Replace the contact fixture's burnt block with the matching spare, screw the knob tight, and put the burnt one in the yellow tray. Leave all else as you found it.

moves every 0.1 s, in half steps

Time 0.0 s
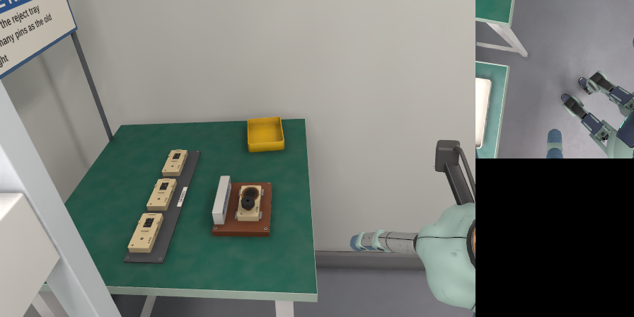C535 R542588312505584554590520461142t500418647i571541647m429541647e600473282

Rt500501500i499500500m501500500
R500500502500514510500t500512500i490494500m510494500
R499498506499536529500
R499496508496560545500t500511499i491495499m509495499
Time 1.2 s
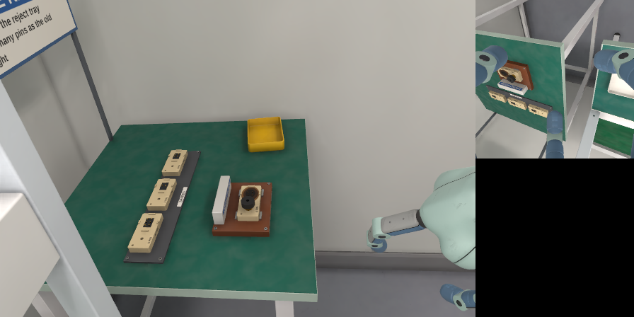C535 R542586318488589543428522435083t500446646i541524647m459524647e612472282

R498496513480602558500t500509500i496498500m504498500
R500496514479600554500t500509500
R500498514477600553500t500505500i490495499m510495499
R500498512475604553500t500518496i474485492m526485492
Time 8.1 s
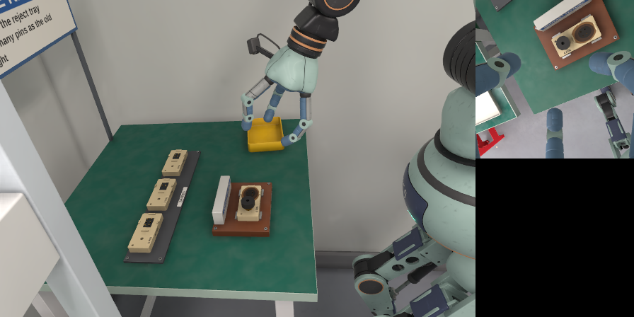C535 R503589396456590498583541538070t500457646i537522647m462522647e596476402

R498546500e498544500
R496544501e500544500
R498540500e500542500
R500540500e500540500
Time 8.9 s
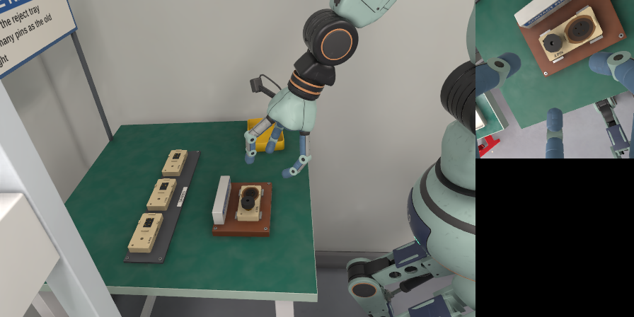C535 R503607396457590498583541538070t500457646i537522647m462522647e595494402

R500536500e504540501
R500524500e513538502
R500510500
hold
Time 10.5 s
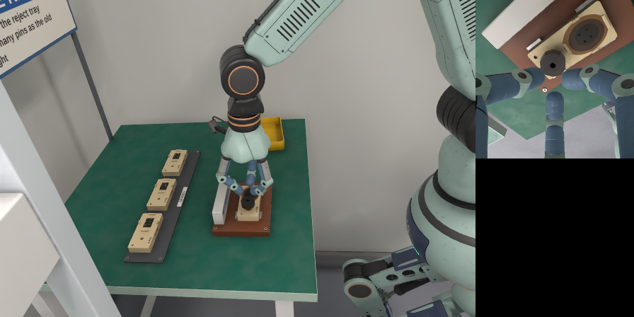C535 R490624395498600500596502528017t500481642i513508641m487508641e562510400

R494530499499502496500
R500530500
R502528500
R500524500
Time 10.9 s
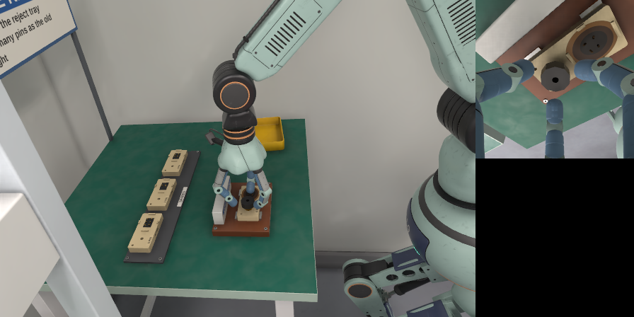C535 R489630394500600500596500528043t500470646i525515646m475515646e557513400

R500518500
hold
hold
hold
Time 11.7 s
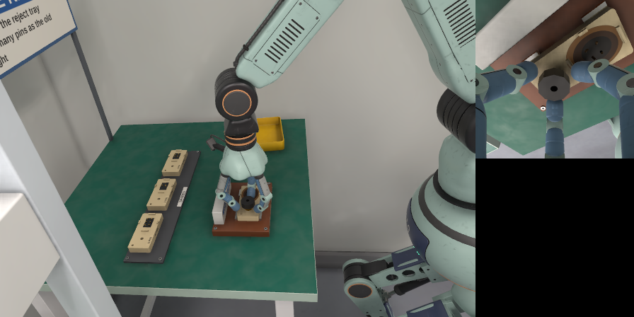C535 R490633395500600500595500530035t500474646i522513646m478513646e556514400

R500500500500496500500t500504500i496498500m504498500
R500500500500496500500t500504500
R500500500500492500500t500504500i496498500m504498500
R500500500500486500500t500504500i496498500m504498500
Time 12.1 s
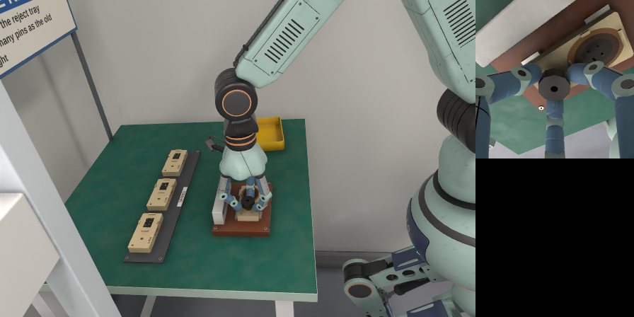C535 R490633395500600500594500535027t500478647i518511647m482511646e556514400

R500500500500476500500t500499500i501500500m504498500
R500500500500466500500t500504499i495496498m505497498
R500500500500448500500t500511494i486491492m514493492
R500500500500430502500t500517492i479486488m520490488
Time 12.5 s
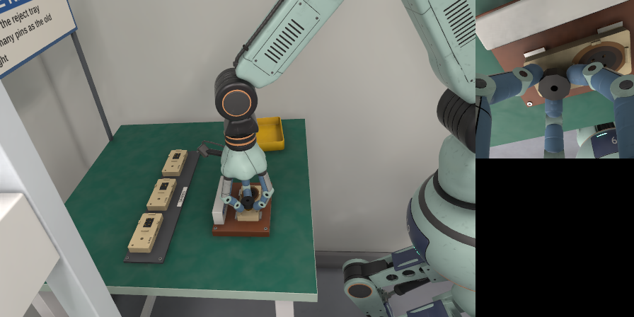C535 R490633395500600500578500563024t500480646i517511646m483509646e556514400

R500500500500408502500t500513494i484489491m516493491
R500500500500390500500i484488491
R498500500500384500500t500514493i482487489m518492490
R498498500500382500500t500516492i480485487m520490488
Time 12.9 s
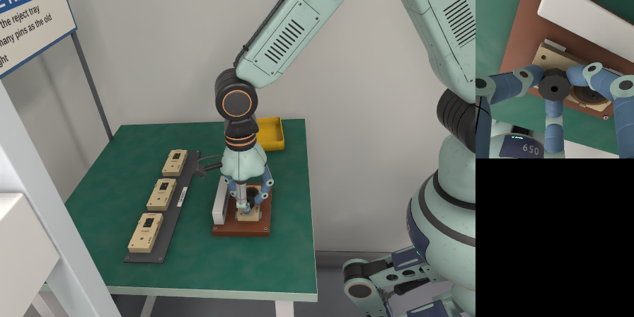C535 R490633395500600500508500600023t500480646i517511646m484509646e556514400

R500498500500382500500t500518492i478484486m522489487
R500500500500378500500
R500500500498382500500
R500498498498380500500
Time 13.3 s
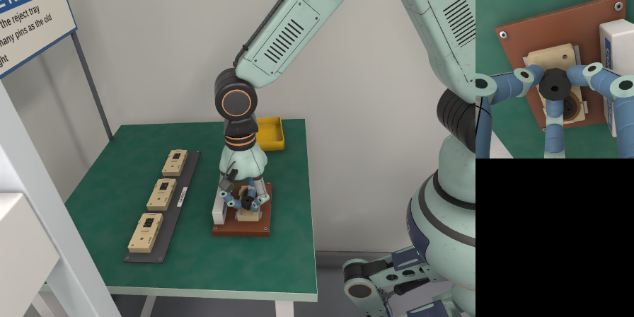C535 R490633395500600499427500568023t500480646i517511646m484509646e556514400

R500498498500380500500
R500500498500380500500
R500500498500380500500
R502500500500380502500t500517491i479483485m522490487
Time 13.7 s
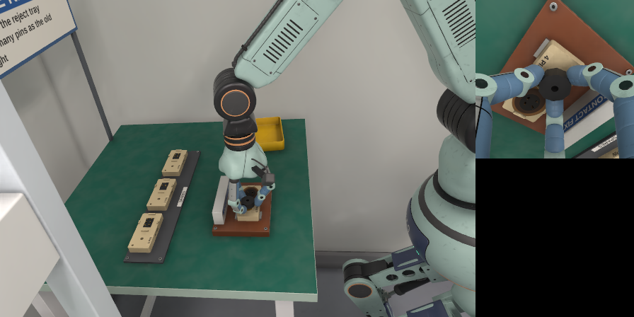C535 R489633395500600500401500486023t500480646i517511646m484509646e555514400

R502500500500380502500
R502498500500380500500
R502498498500380500500
R502500500500380500500
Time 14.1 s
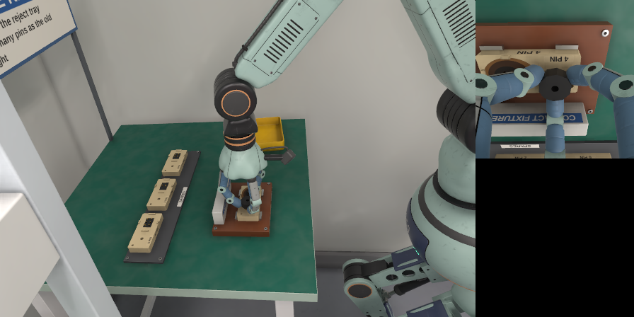C535 R489633395500600500450500413023t500481646i517511646m484510646e556514400

R502498500500382500500
R502498500500382500500
R502500500500380500500
R502500500500378502500
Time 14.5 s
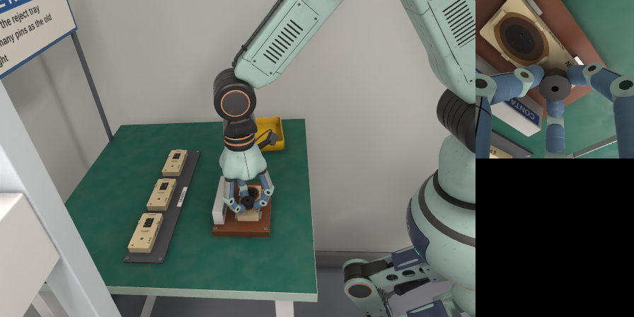C535 R489633394500600500525500403023t500481646i517511646m484510646e555514400

R502498502500380502500
R502498502500380500500
R502500502500382500500
R502498502500388500500
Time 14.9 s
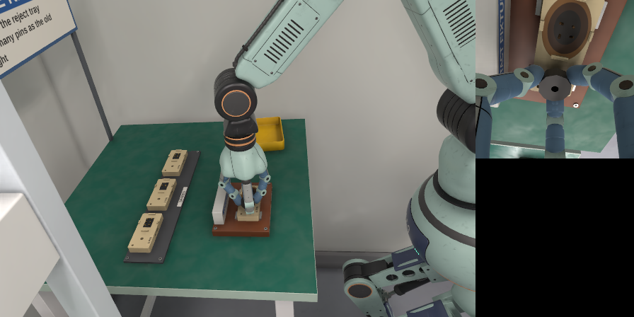C535 R490633394500600500595500470023t500480646i517511646m484509646e556514400

R500498502500430500500
hold
hold
R500500502500500502500
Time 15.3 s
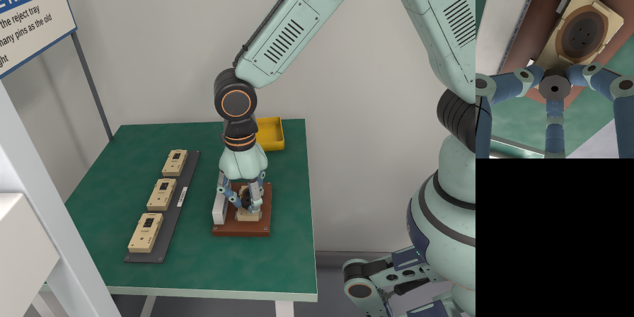C535 R490633394500600500599500490023t500480646i517511646m484509646e556514400

Ri479482485m522490487
hold
R500498502500504500500t500513494i483487490m517493491
R500498502500512500500t500505498i494495497m506497497
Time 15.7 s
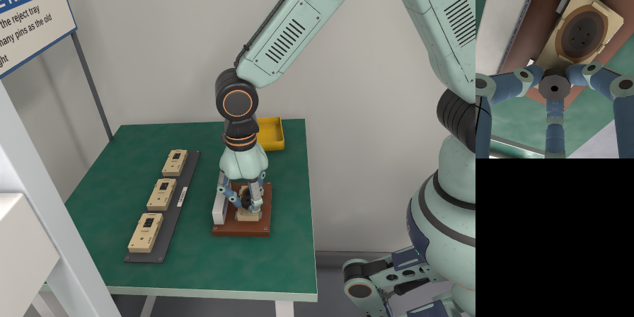C535 R490633394499600500599501488023t500480646i517510646m484510646e556514400

R500500502500526500500t500499500i501501500m499500500
R500500502500562498500t500497500i502502500m497501500
R500500502500600498500
R500500502500618500500
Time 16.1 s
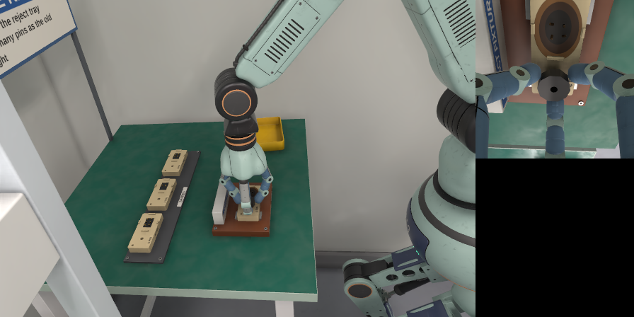C535 R490633395500600500579500438029t500477646i519512646m481512646e556514400

R500500500500618500500
R500500500500618500500
R498500500500620498500t500501500
R500500500500620498500
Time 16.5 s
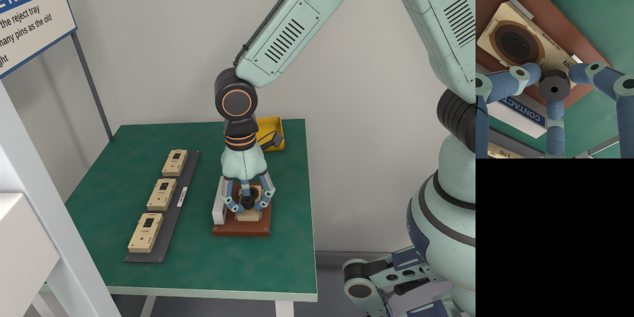C535 R490633395500600500502500400029t500477646i520512646m481512646e556514400

R500500500500618498500
R500500500500620500500
R500500500500622500500
R500500500500620500500
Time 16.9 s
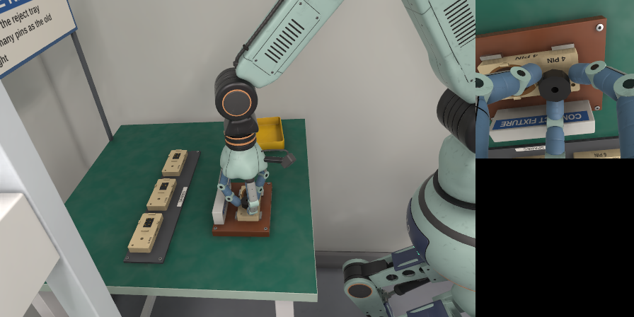C535 R490633395500600500422500437029t500478646i520512646m481512646e556514400

R500500500500618498500
R500500500500618498500
R500500500500618500500
R500500500500620500500
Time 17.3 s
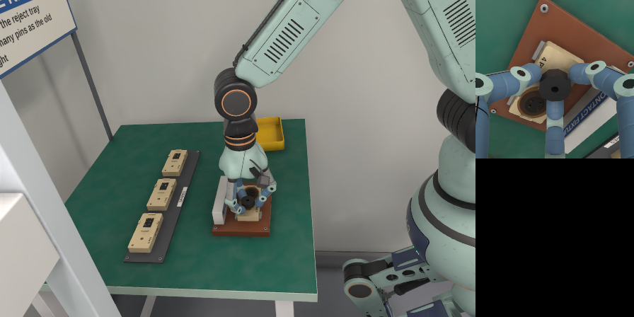C535 R490633395500600500402500521029t500478646i520512646m481511646e556514400

R500500500500618500500
R500500500500618500500
R500500500500618500500
R500500500500620498500
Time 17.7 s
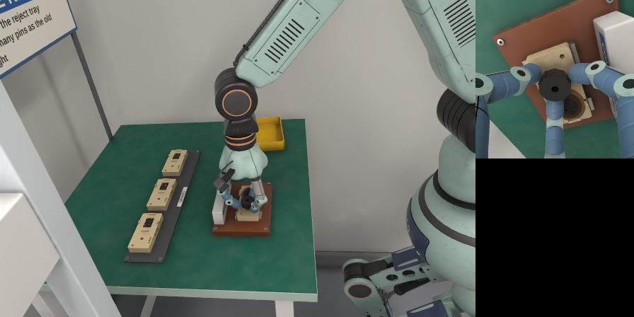C535 R490633395500600500454500589029t500478646i520512646m481511646e556514400

R500500500500620498500t500499500i501500500m499500500
R500500500500620500500
R500500500500620500500m499501500
R502500500500618500500t500499500m499501500
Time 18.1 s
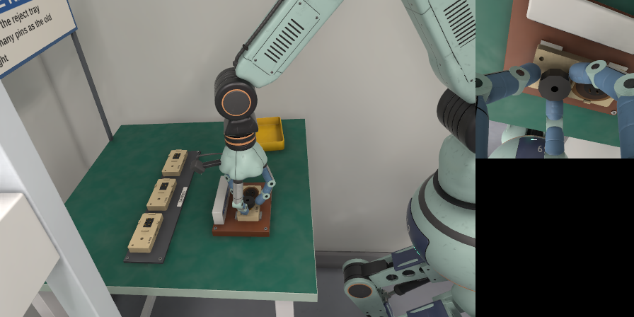C535 R490633395500600500541500591031t500477646i520512646m480512646e556514400

R500500500500620500500i501500500
R500500500500620500500t500499501m499501501
R500500500500612500500
R500500500500568500500
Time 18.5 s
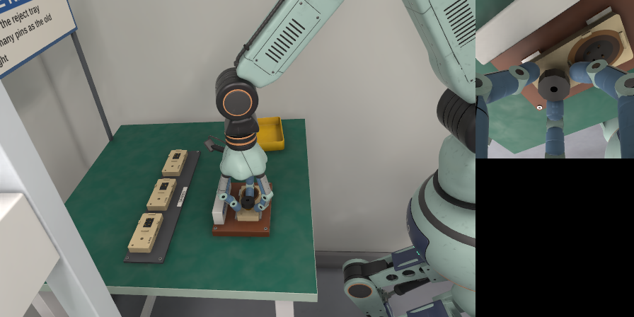C535 R490633395499600500595501531033t500476647i521512646m479513647e556514400

R500500500500524500500m499500500
hold
hold
R500500500500496500500t500506500i496498501m504497500
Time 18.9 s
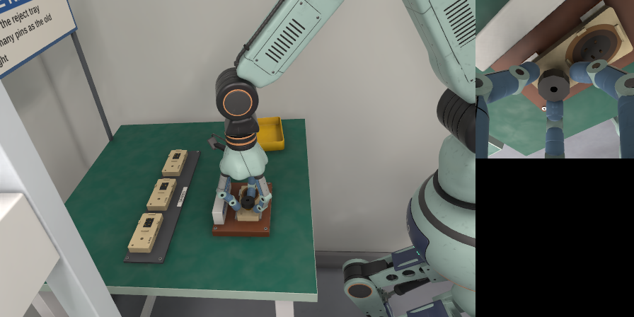C535 R490633395499600500596501527033t500476647i521512646m478513647e556514400

R500500500500494500500
R500500500500492500500t500506500i496498500
R500500500500482500500t500500499i495497499m505498500
R500500500500442500500t500505498i495497498m504498498
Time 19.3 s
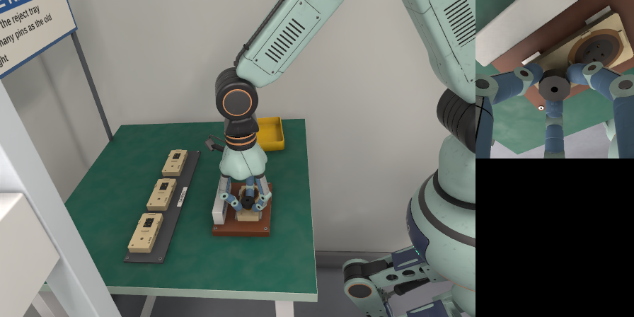C535 R490633395499600500594501535026t500479648i518511647m481510647e556514400

R502500500502402500500t500511495i488492494m511494494
R500500500500386500500t500517493i482488490m518491490
R500500500500382500500t500518492i481487489m519491490
R500498500500382500500i481487488
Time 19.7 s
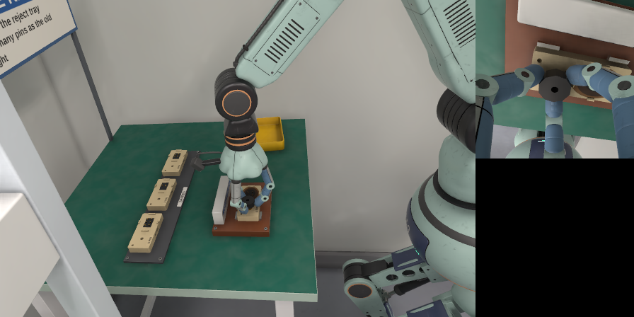C535 R490633395500600500530500595023t500481647i517511647m483509646e556514400

R500498500500380500500t500516492
R500498500500378500500i482486488
R500498500500378500500
R500498500500382500500
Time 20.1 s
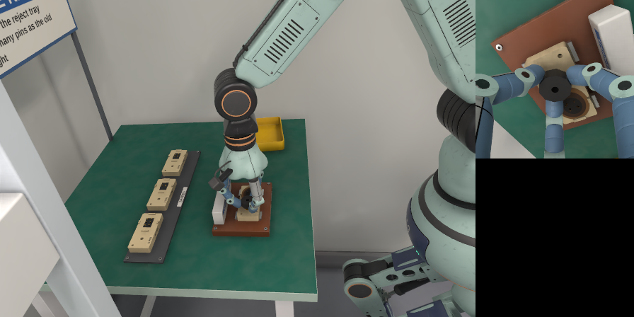C535 R490633395500600500444500583023t500481647i517511647m483509646e556514400

R500498500498380500500
R500498500498378500500
R500498500500380502500
R500498500500380502500
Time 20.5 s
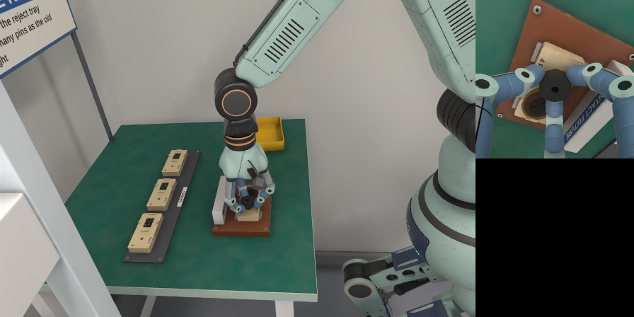C535 R490633395500600500400500508023t500481647i517511647m483509646e556514400

R500498500500378500500
R500498500500382500500
R500498500500380500500i483485489m518491490
R502498500500380500500
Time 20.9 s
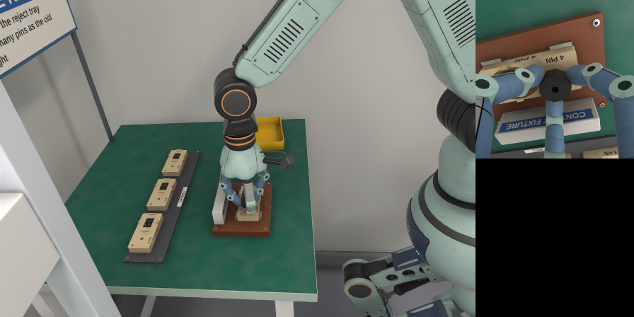C535 R490633395500600500432500427023t500481647i517511647m483510646e556514400

R502498500500380500500
R502498500500380500500
R502498500500380500500
R502498500500380502500
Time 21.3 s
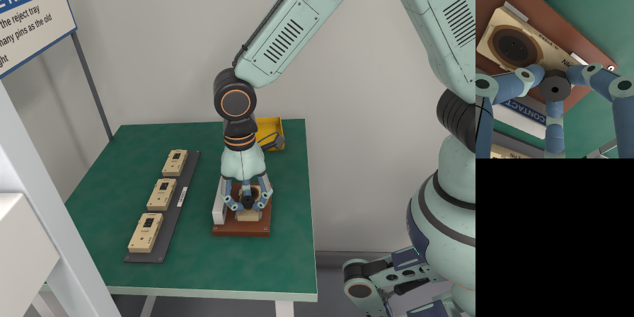C535 R489633395500600500514500401023t500481647i517511647m483510646e556514400

R502498500500380502500
R502498500500378500500
R502498500500380500500
R502498500500380500500
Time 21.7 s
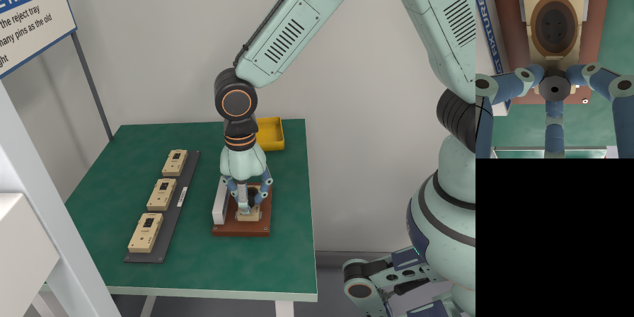C535 R490633394500600500580500440023t500480647i517511647m483509646e556514400

R502498500500388500500t500516493i483484489
R500498502500430500500
R500498502500476500500
R500498500500496500500
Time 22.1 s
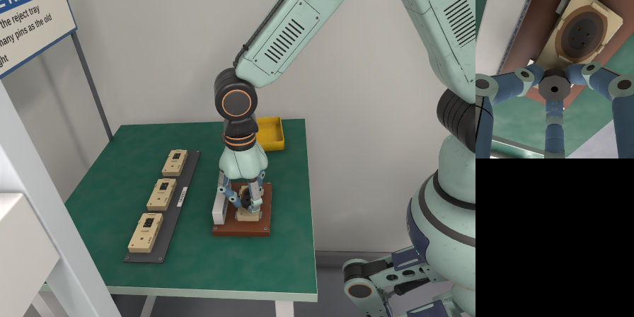C535 R490633394500600500599500489023t500480647i517510647m484509646e556514400

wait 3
R500498502
hold
hold
R500498502500510500500t500508497i491492495m509495496
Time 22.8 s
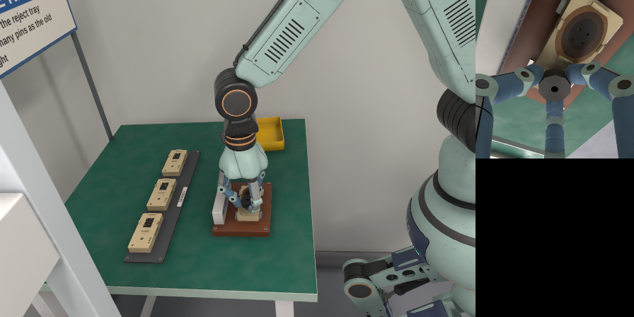C535 R490633394500600500599500488023t500480647i517510647m484510646e556514400

R500498502500526500500t500501500i499500500m501500500
R500498502500562500500t500498500i502501500m498501500
R500498502500598500500t500496500i503502500m496502500
R500498502500618500500t500496499i503502499
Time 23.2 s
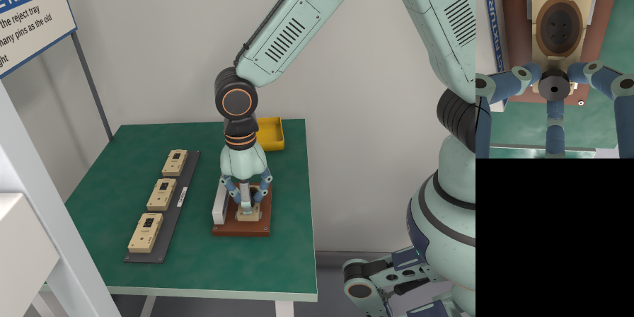C535 R490632395500600500579500439030t500477647i520511647m481512647e556514400

R500500500500620498500
R500500500500620498500
R500500500500618500500
R500500500500618500500m499500500
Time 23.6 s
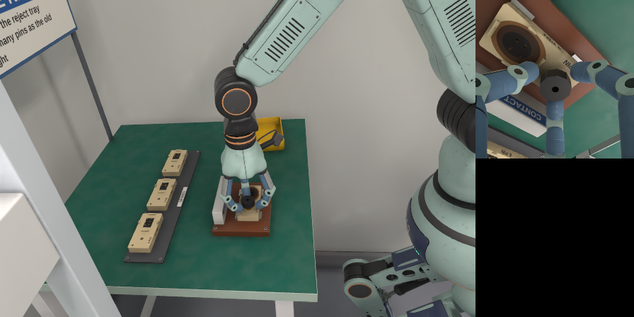C535 R490632395500600500501500400033t500475647i522513646m479512646e556514400

R500500498500618500500
R500500500500618498500
R500500500500620498500
R498500500500620500500
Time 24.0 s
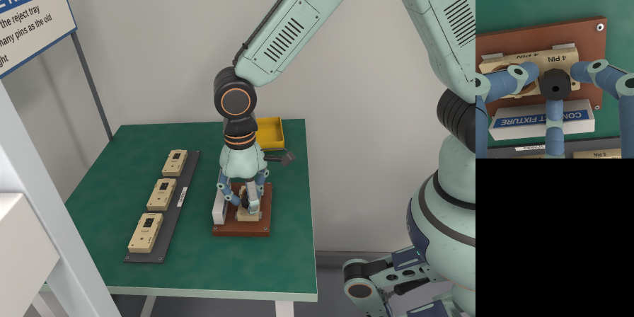C535 R490632395500600500423500437034t500475646i522513646m479512646e556514400

R500500500500618500500
R500500500500618500500
R500500500500620500500
R500500500500618500500
